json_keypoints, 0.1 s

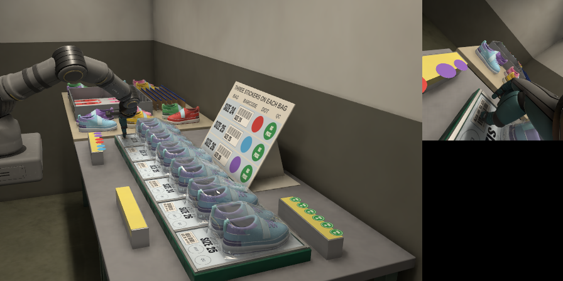R 482 241 20, 1 14 -99, 5 99 14, 18, tips 13 23 104, 11 72 105, 5 36 62. Base. Camera 221 -1393 505, 35 89 -30, 93 -36 1
{"arm": {"points": [480.5, 224.3, 139.0, 480.6, 222.3, 17.5, 482.5, 260.3, 22.9], "thumb": [12.6, 23.1, 104.3], "index": [10.7, 72.0, 105.2], "middle": [4.7, 36.2, 62.0]}, "base": [0.0, 0.0, 0.000]}

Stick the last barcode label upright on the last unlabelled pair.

{"arm": {"points": [481.4, 232.0, 136.5, 481.3, 231.2, 15.0, 483.2, 269.1, 20.8], "thumb": [12.7, 23.1, 104.3], "index": [14.7, 73.0, 105.2], "middle": [4.7, 36.3, 61.6]}, "base": [0.0, 0.1, 0.000]}
